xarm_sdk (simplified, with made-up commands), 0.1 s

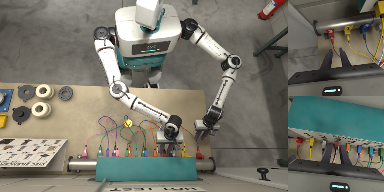R 677 -4 217, 44 -8 -89, -18 -98 0, 29. L 643 247 130, 42 -8 -91, -19 -98 -1, 29. Base. Camera 654 -210 1214, -30 15 -94, 19 98 9
right.set_servo_cartesian([677.4, -3.5, 216.9, -180.0, -26.8, -10.5])
right.set_gripper_position(191)
left.set_servo_cartesian([643.3, 247.3, 130.5, -179.6, -25.2, -11.3])
left.set_gripper_position(194)
base.move(0.0, 0.0, 0.0)

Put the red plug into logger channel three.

right.set_servo_cartesian([676.9, -3.5, 217.1, -180.0, -26.9, -10.6])
left.set_servo_cartesian([643.5, 247.6, 130.6, -179.7, -25.1, -11.3])
base.move(0.1, 0.0, 0.0)
